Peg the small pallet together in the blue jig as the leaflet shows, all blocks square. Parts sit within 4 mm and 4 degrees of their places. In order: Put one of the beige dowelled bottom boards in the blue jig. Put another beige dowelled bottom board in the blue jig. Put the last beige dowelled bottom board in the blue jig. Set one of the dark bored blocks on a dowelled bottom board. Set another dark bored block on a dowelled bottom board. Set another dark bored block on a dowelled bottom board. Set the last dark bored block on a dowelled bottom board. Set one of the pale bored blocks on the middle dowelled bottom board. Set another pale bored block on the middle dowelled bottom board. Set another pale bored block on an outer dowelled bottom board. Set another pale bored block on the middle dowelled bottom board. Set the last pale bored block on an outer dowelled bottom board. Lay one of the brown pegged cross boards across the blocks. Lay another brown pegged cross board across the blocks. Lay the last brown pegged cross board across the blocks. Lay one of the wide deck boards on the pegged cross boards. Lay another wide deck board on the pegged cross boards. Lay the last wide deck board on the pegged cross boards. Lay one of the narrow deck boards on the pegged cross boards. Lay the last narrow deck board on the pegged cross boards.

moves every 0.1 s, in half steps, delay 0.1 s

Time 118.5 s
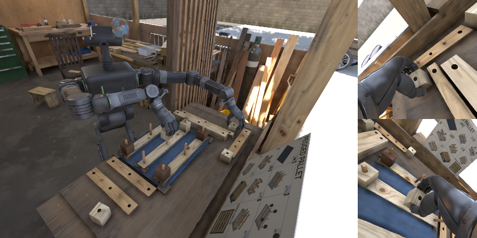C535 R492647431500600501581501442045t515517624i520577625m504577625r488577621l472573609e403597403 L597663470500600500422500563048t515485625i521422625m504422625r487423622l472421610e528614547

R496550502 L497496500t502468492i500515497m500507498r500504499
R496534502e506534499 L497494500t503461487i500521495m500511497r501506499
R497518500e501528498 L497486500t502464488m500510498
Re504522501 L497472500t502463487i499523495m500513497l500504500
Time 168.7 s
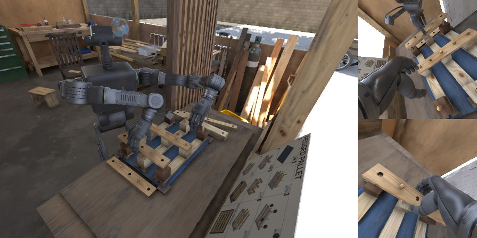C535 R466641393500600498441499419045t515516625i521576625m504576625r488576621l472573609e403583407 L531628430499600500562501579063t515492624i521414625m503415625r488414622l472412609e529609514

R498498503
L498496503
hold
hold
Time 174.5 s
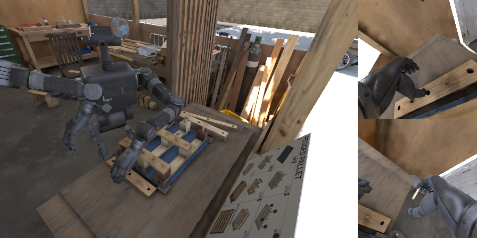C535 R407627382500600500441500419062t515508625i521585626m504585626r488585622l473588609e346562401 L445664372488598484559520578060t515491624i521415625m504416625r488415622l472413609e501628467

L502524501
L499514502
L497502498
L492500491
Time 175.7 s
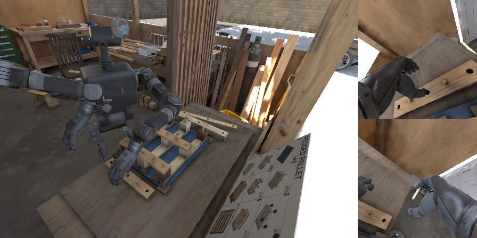C535 R407627382500600500441500419062t515508625i521585626m504585626r488585622l473588609e346562401 L443662371490599487559517579060t515491624i521415625m504416625r488415622l472413609e498626465

L517506534522500485500
L513512528517500488500
L508508516
L504502508
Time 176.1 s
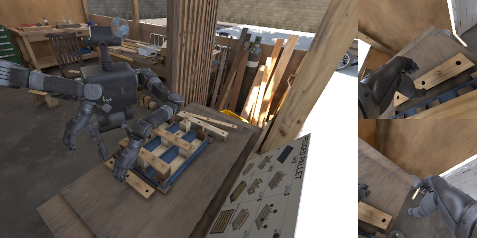C535 R407627382500600500441500419062t515508625i521585626m504585626r488585622l473588609e346562401 L447663377499600499559501581060t515491624i521415625m504416625r488415622l472413609e499622464

hold
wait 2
R494498513 L502508504500502500500
R487498526 L503518505
R473496547 L503530505
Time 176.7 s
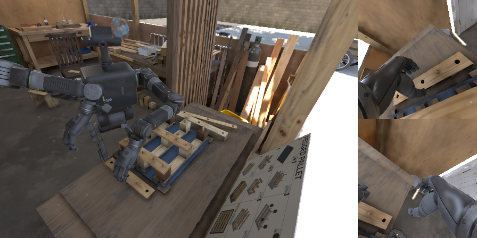C535 R407627383500600500441500419062t515508625i521585626m504585626r488585622l473588609e345562401 L447665377499600500560500580060t515491624i521415625m504416625r488415622l472413609e499622464

R460496563 L503534505500500497500
R454496574 L503528505
R454498574e472486516 L502518504t500497500i500503500m500503500r500503500l500503500
R464498558 Lt500491500i500508500m500508500r500508500l500509500
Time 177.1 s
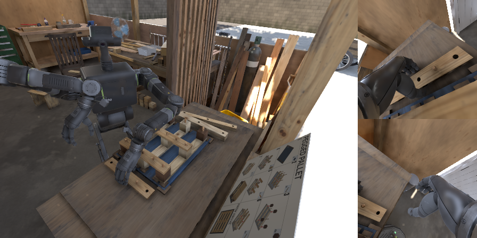C535 R401627393500600500441500419062t515508625i521585626m504585626r488585622l473588609e340561403 L448670378500600500560499580060t515491624i521415625m504416625r488415622l472413609e499625465

R475498541 L502502501t500499500i500501500m500501500r500506500l500505500
R488498521 Lt500489499i500505500m500503500r500506500l500504500
Lt501475495i500513498m500507498r500504500l500503500
L500496503t503462489i500521496m500512497r500505499
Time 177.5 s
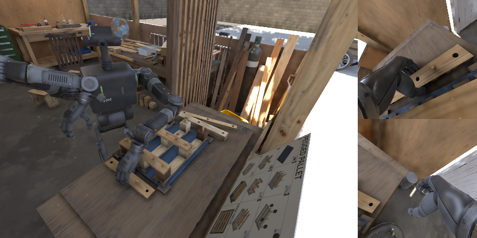C535 R395627401500600500441500419062t515508625i521585626m504585626r488585622l473588609e337559405 L448671377501600500560500580047t515483624i521421625m504421625r488422622l472421609e499625465

Lt503462487i500521495r500507499
L499494504t503462487i499523495m501513497l500502500
L500490503t502464488i499522495l500503500
L500482503t501467490i500520496m501511498
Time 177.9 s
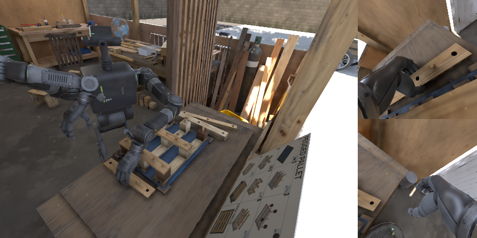C535 R395627401500600500441500419062t515508625i521585626m504585626r488585622l473588609e337559405 L448671378501600500560500580044t516481624i521422625m504422625r487423622l472424609e499625465

L500470503t500471492i500517497m500509499
L500450503t500475494i500515498m500508499r501505499e506470499
L502428504t499478495i500513498m500507499r501504499
L506404505500496500500t499481496i500512499m501506499
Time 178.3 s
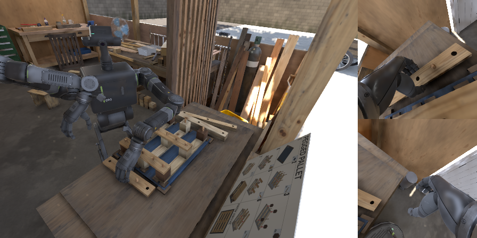C535 R395627401500600500441500419062t515508625i521585626m504585626r488585622l473588609e337559405 L448667378500600500560500580044t516481624i521422625m504422626r487423622l472426609e499623465

L508394509500490500500t499483497i500510499r500503499
L517394514500482500500m500505499
L524406519500476500500t499482496
L531426525500468500500t499480496i499510498e527452524
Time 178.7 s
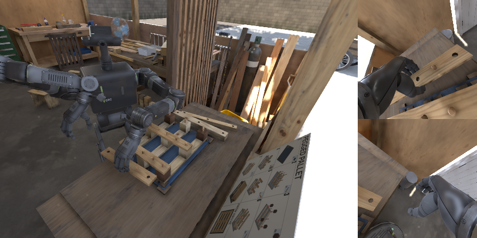C535 R395627401500600500441500419062t515508625i521585626m504585626r488585622l473588609e337559405 L449649379501600500555500583045t516483625i521423626m504423626r488423621l472426609e501613465

L537446527499462502500t500479496i499511498m500506499e530458529
L542470531500458500500t500477495i500512498
L545484530500458500500t500476495
L544494532500456500500
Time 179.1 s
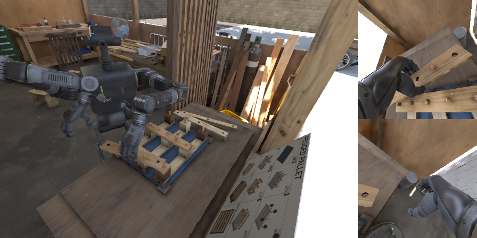C535 R395627401500600500441500419062t515508625i521585626m504585626r488585622l473588609e337559405 L457638384500600500531500595045t515482624i521423626m504423626r488423621l472426609e508604472

L544494532500456500500
L544494532500456500500
L544494532500456500500
L544494532500456500500
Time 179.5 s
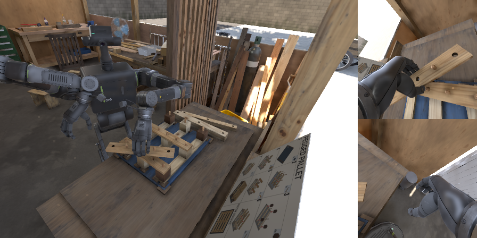C535 R395627401500600500441500419062t515508625i521585626m504585626r488585622l473588609e337559405 L464637389500600500506500600045t515482624i521423626m504422626r488423621l472426609e512603476

L545494530500456500500t500478495m501507498
L543494529500456500500e512484520
L543494529500456500500
L542494531501456498500
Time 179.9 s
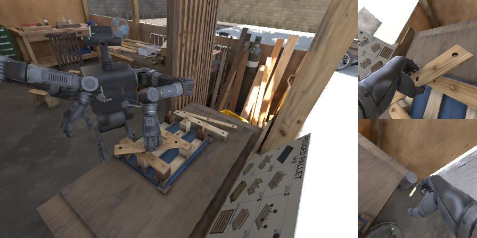C535 R395627401500600500441500419062t515508625i521585626m504585626r488585622l473588609e337559405 L474636395500600500474500597045t515482624i521423626m504423625r488423621l472426609e516600481

L544494532501456498500
L544494532500454500500t500477495r500503500
L544494532500454500500
L542494531500456500500
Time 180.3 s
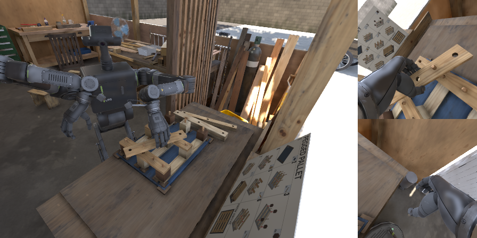C535 R395627401500600500441500419062t515508625i521585626m504585626r488585622l473588609e337559405 L481636399500600500450500587045t515482624i521423626m504423625r488423621l472426609e517599483

L542494531501456498500e504490508
L542494531500456500500e506488512
L544494532500456500500
L544492532500456500500
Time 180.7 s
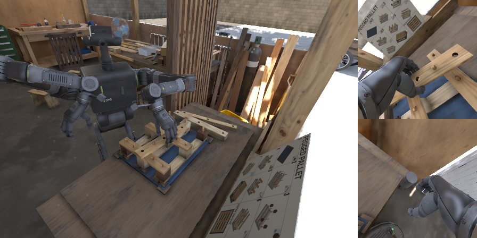C535 R395627401500600500441500419062t515508625i521585626m504585626r488585622l473588609e337559405 L489635405500600500427500569045t515482624i521423626m504423625r488422622l472426609e518598485

L544494532501456498500
L543494529501456498500e499474507
L543494529500456500500e497456510
L542492531500456500500e498446516
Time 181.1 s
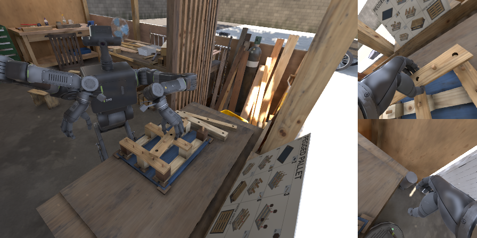C535 R395627401500600500441500419062t515508625i521585626m504585626r488585622l473588609e337559405 L499635411501600500409501542045t515482624i521423626m504423625r488422622l472426609e519593488

L544492532500456500500e495450516
L542494531500456500500e492448514
L542496531500456500500e490454510
L542494531500456500500e487450510
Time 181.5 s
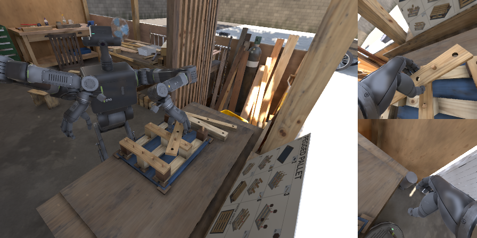C535 R395627401500600500441500419062t515508625i521585626m504585626r488585622l473588609e337559405 L506634416500600500402500517045t515482624i521423626m504422625r488422622l472426609e518586490

L542494531501456498500e487458507
L545492530501456498500e484454508
L542494531500456500500e488468506
L544492532500456500500e490476503
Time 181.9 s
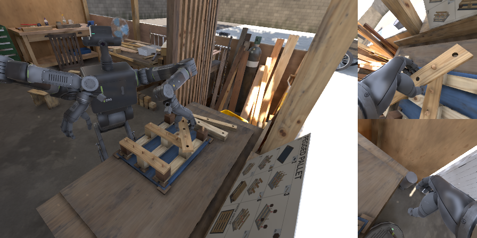C535 R395627401500600500441500419062t515508625i521585626m504585626r488585622l473588609e337559405 L515633422501600500401501485045t515482624i521423626m504422625r488422622l472426609e515576493

L542494531500456500500e490480500
L539494528500460500500e493486499
L533494523500466500500e497494500
L524494519500474500500
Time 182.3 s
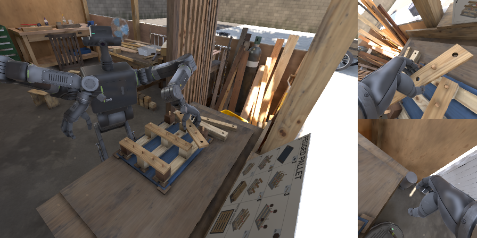C535 R395627401500600500441500419062t515508625i521585626m504585626r488585622l473588609e337559405 L523633427500600500409500458045t515482624i521423626m504423625r488422622l472426609e514574493

L517496514501482498500t501477495
L508498509
L502498504500496500500
hold
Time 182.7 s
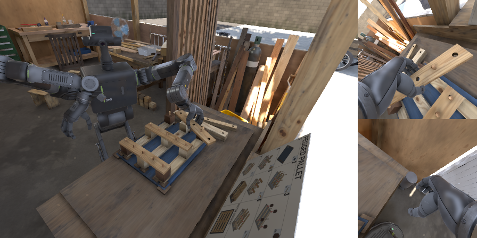C535 R395627401500600500441500419062t515508625i521585626m504585626r488585622l473588609e337559405 L526632429501600500414501449045t515482624i521423626m504423625r488422622l472426609e514574493

L499496502
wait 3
L497498500
hold
hold
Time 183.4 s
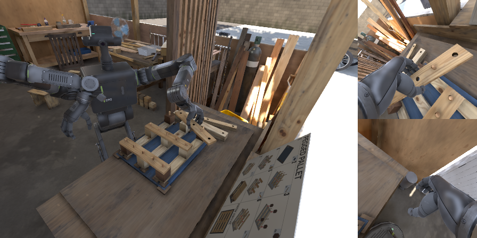C535 R395627401500600500441500419062t515508625i521585626m504585626r488585622l473588609e337559405 L526632429500600500414500448045t515482624i521423626m504423625r488422622l472426609e514574493

hold
B500499501
B499494509
B498485525
B497475543
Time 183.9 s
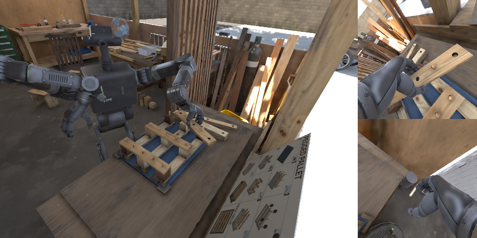C535 R396627401500600500442500418062t515508625i521585626m504585626r488585622l473588609e338559402 L526633431500600500415500447045t515482624i521423626m504423625r488422622l472426609e512574495

B496465558
B495459566
B495458569
R499498502 B495460567
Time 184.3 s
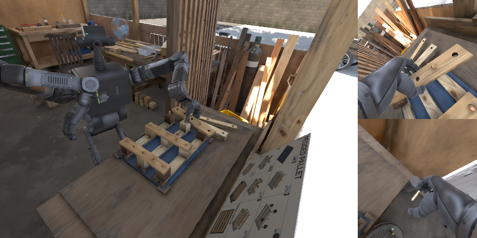C535 R399627396500600500455500411062t515508625i521585626m504585626r488585622l473588609e341559390 L524632444500600500424500436045t515482624i521423626m504423625r488422622l472426609e502574505

B496464560
B497472547
B498481531
B499493513
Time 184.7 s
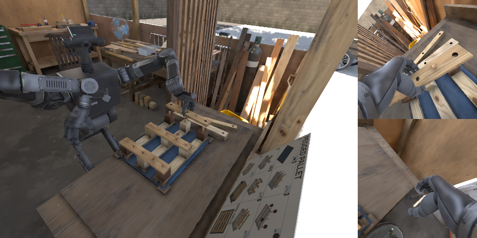C535 R405627391500600500472500404062t515508625i521585626m504585626r488585622l473588609e350559374 L518632460500600500437500423045t515482624i521423626m504423625r488422622l472426609e485574518

hold
hold
hold
hold
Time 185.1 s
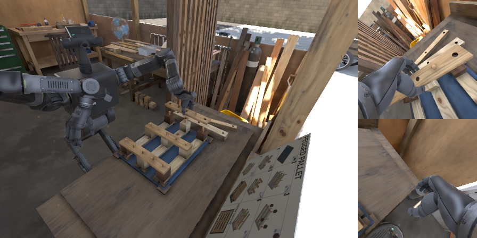C535 R406627391500600500473500404062t515508625i521585626m504585626r488585622l473588609e350559374 L519633463500600500438500422045t515482624i521423626m504423625r488422622l472426609e485574518

hold
hold
hold
hold
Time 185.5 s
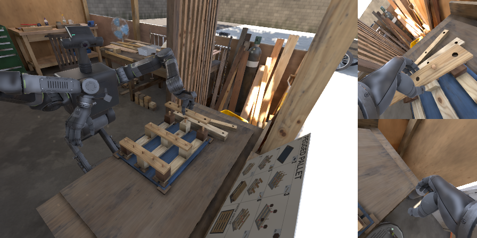C535 R405627391500600500473500404062t515508625i521585626m504585626r488585622l473588609e350559374 L518632462500600500438500422045t515482624i521423626m504423625r488422622l472426609e485574518

L498516506
L495536506500498500500
L495552509
L497552508499498502500
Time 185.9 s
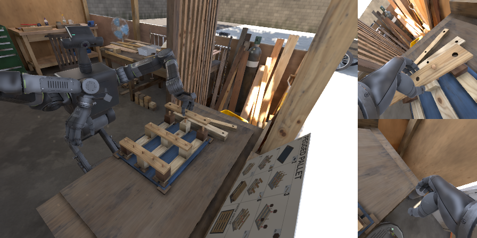C535 R406627391500600500473500404062t515508625i521585626m504585626r488585622l473588609e350559374 L518637463500600500438500421045t515482624i521423626m504423625r488422622l472426609e486577518

L498542506t502476495i499513498m499507499r501504500
L498530503
L496528502
L497532500
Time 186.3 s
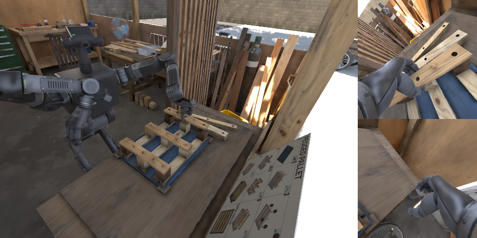C535 R406627391500600500473500404062t515508625i521585626m504585626r488585622l473588609e350559374 L518645463499600500439500421044t516482624i521423626m503423626r488423622l472426609e488580519

L497534500t501477495i500513498e503512492
L497526500
L497512500
L497502500t501479495i499512498m501507498
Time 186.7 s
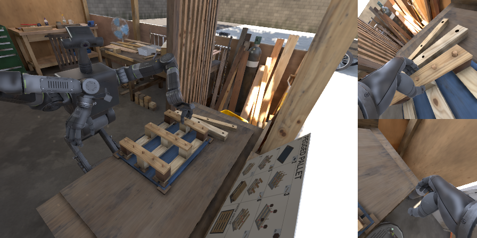C535 R406627391500600500473500404062t515508625i521585626m504585626r488585622l473588609e350559374 L518651463499600500438499421045t516482624i521422626m503422626r488422622l472426609e488582518

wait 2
L499498502t501484497i500509499m500505499r500503499
L499494502t500494500i500503500m500502500r500501500
L499482502t500501500i500499500m500499500r500499500l500499500
L502468504t500501500i500499500m500499500r500498500l500498500
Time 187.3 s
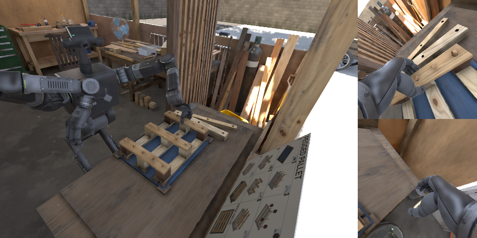C535 R406627391500600500473500404062t515508625i521585626m504585626r488585622l473588609e350559374 L518651463499600500438499421046t516483624i520422626m503422626r488422622l472426609e488582518

L516452512t500501500i500498500m500498500r500498500l500497500
L531448522t500502500i500498500m500497500r500497500l500496500
L553456537501498498500t500508500i500493500m500493500r500493500l500489500
L568474549t500503500i500499500m500499500r499498500l500494500e501496524
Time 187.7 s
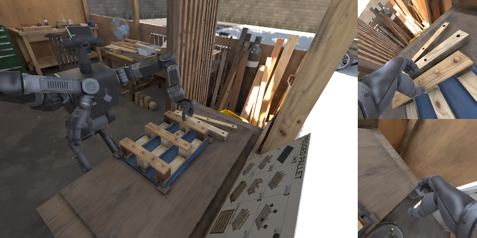C535 R406627391500600500473500404062t515508625i521585626m504585626r488585622l473588609e350559374 L521644465499600500439499421050t515485625i520420626m503420626r488420622l472423609e488580520

L581508556501496498500t500504500i500498500m501498500r499497499l501496500e505510529
L581536556l500497500e510524523
L564562545500498500500l500497500e512536517
L547570534e511538512
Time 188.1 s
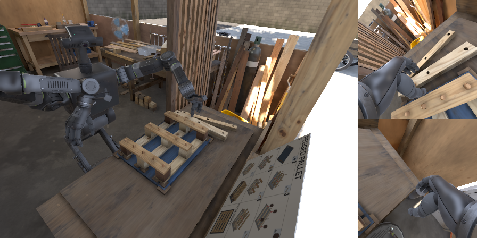C535 R406627391500600500473500404062t515508625i521585626m504585626r488585622l473588609e350559374 L536645476500600500440500420059t515490625i520416626m504416626r487415621l472413609e489583526

L527560521
L514544514
L505522504
hold
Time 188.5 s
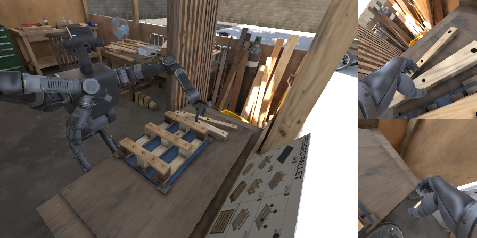C535 R406627391500600500473500404062t515508625i521585626m504585626r488585622l473588609e350559374 L542656479499600501440500420060t515491625i520416626m504416626r487415621l472413609e491587527

hold
L497498500
hold
L499502502
L497510500
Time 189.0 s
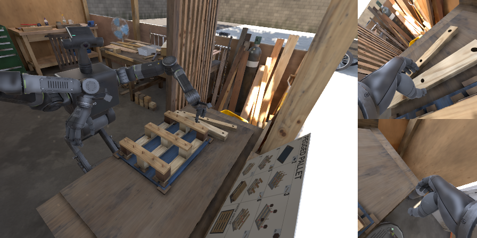C535 R406627391500600500473500404062t515508625i521585626m504585626r488585622l473588609e350559374 L542657480500600500440500420060t515491625i520416626m504416626r487415621l472413609e491588526

L498522499
L498532499
L498530499
L497522500
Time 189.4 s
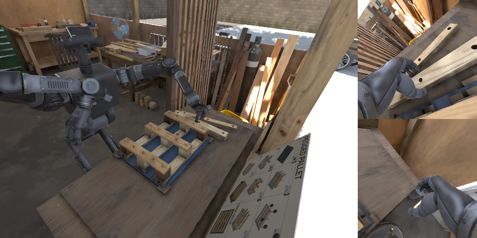C535 R406627391500600500473500404062t515508625i521585626m504585626r488585622l473588609e350559374 L542662479500600500440500420060t515491625i520416626m504416626r487415621l472413609e491591526

L497510500t500495500i501504500m500506500r500506500l500505500
Lt500489500i501510500m500511500r500511500l500511500
Lt500495499i500502499m500502499r500506500l500506500
Lt501483497i499507498m500504498r500504500l500504500
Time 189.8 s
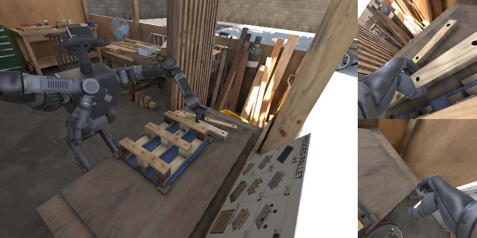C535 R406627391500600500473500404062t515508625i521585626m504585626r488585622l473588609e350559374 L542664479500600500440500420048t515485625i521422626m504422626r487422621l472421610e492592526

Lt502469492i499514497m500507497r500504500
L500496500t503462488i500519497m500511498r500506499
L500494500i500520496
Lt502463487i500523495m500514497r501507499l500503500
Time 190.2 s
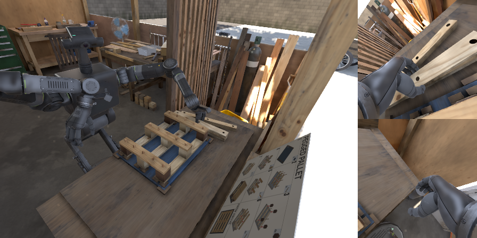C535 R406627391500600500473500404062t515508625i521585626m504585626r488585622l473588609e350559374 L542664479500600500440500420044t516481624i521422625m504422625r487422622l472423610e492592525

L497486500t501466489i500522496m500513497r501506499
L496474499t500469491i500519496m500512497
L495456493498504499500t499473493i500516498m500510498r500505499e493472502
L493434487498510499500t499477494i500513498m500508498r500504500e492464501
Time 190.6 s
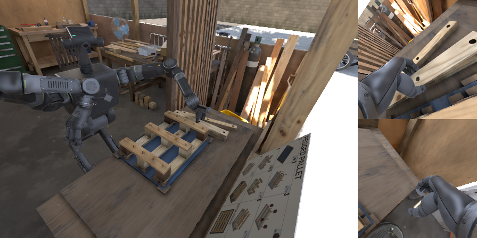C535 R406627391500600500473500404062t515508625i521585626m504585626r488585622l473588609e350559374 L542662479500600500440500420044t517481624i521422625m504423625r487423621l472426610e491591526

L489416476500516500500t498480496i500511499m501507499r500503500
L483406464502524501500t498483497i500510499
L479410450500532500500t498483497m500506499
L475424442501538498500t499483497i500509499
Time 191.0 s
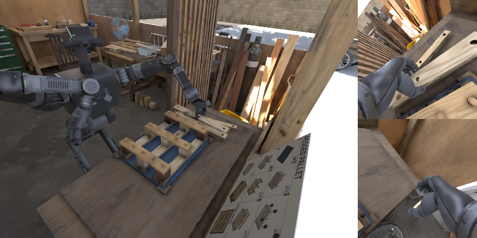C535 R406627391500600500473500404062t515508625i521585626m504585626r488585622l473588609e350559374 L540646474500600500431500428045t515483624i521423626m504423626r487423622l472426610e489582526

L473450438500542500500t500481497
L474470433500544500500t501480496i500509498e492480481
L473484430500544500500t501479495i499510498m500506498e493486479
L474492433500544500500e496492479
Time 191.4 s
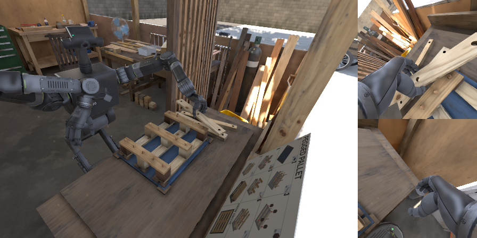C535 R406627391500600500473500404062t515508625i521585626m504585626r488585622l473588609e350559374 L535638462500600500414500449045t515483624i521423625m504423626r487423622l472426610e487578522

L472498432500544500500t501477495i500511498m500507498r501504499e497498478
L473498435498544499500t501475494i500513498m501508498r501505499
L472496432498544499500t501473493i500514497
L474496433499544502500r500504499
